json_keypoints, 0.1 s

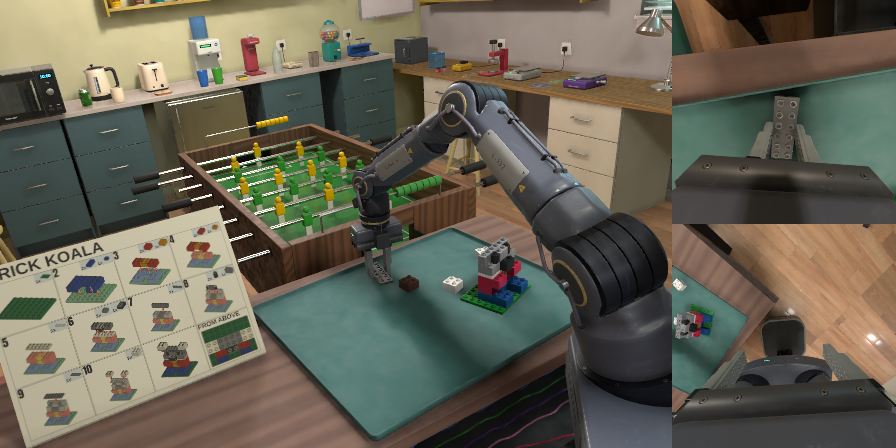R 376 -34 380, 0 0 -100, 0 -100 0, 110. L 429 611 17, 0 0 -100, 55 -83 0, 31. Base. Camera -637 341 642, 86 29 -41, 28 -96 -10
{"right": {"points": [376.3, -33.6, 499.7, 376.2, 31.2, 379.6, 376.2, -98.8, 379.8]}, "left": {"points": [428.9, 610.5, 136.6, 442.9, 589.6, 16.6, 414.9, 631.7, 16.6]}, "base": [0.0, 0.0, 0.000]}

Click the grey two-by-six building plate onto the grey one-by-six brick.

{"right": {"points": [376.1, -33.6, 499.7, 376.1, 31.3, 379.7, 376.1, -98.7, 379.8]}, "left": {"points": [428.8, 610.1, 141.9, 434.3, 601.9, 21.9, 423.2, 618.5, 21.9]}, "base": [-0.1, -0.1, 0.000]}
